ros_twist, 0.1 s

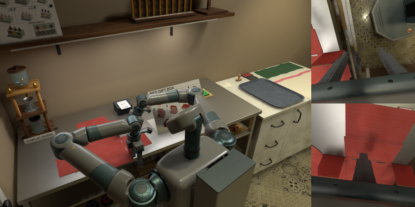R 645 -33 901, 7 41 -91, -99 17 0, 0. L 410 57 917, 0 0 -100, -99 17 0, 86. Base. Camera -422 518 1871, 69 -50 -52, -60 -80 -3

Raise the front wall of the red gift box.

right_twist: {linear: {x: -0.002, y: 0.001, z: -0.040}, angular: {x: 0.00, y: 0.00, z: 0.00}}
right_gripper: {position: 0.000}
left_twist: {linear: {x: 0.011, y: 0.002, z: -0.002}, angular: {x: 0.00, y: 0.00, z: 0.00}}
left_gripper: {position: 0.086}
cmd_vel: {linear: {x: 0.000, y: 0.000}, angular: {z: 0.00}}
